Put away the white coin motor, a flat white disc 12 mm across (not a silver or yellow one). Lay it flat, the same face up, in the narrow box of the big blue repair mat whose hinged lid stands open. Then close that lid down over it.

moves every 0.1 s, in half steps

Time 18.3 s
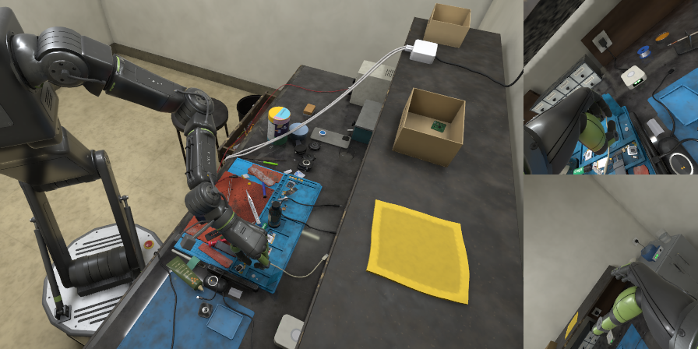C548 R366583268597500525525501403096t515488623i521606624m504606625r487607622l472604602e276639317 L505686343521597488412524541000t518464606i518442608m507456572r491460566l479461559e459635434

L493468504485500476500
L494474503487500482500m500500502
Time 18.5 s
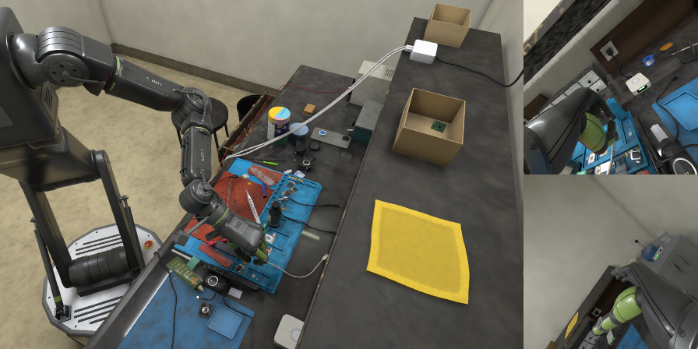C548 R366583268597500525525501403096t515488623i521606624m504606625r487607622l472604602e276639317 L505684343527595484414532539000t518464606i518442608m507456573r491460566l479461559e457636437

L497482503492502486500
L499490501494500491500
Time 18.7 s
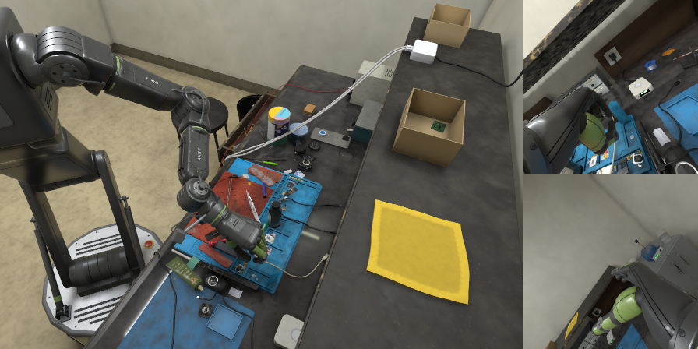C548 R366583268597500525525501403096t515488623i521606624m504606625r487607622l472604602e276639317 L505682343533592481416538538000t518464606i518442608m507456574r491460566l479461559e456637438

L499494501
L499496501500500500500
